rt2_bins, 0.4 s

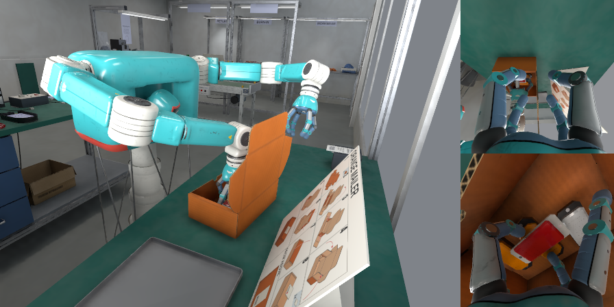R 466 -31 25, 0 1 -100, 100 4 0, 52, tips 0 -32 113, 93 0 111, 0 33 113, -97 0 108. L 549 211 208, 1 -44 -90, 70 65 -31, 50, tips 0 32 123, 32 0 123, 0 -32 123, -32 0 123. Base. Camera 857 -648 475, -52 77 -37, 82 57 5

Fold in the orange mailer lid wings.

0 126 128 155 128 128 128 150 128 128 128 128 128 128 128 128 128 127 128 128 128 128 128 128 128 128 153 128 128 128 128 128 128 128 128 128 128 128 128 128 128 128
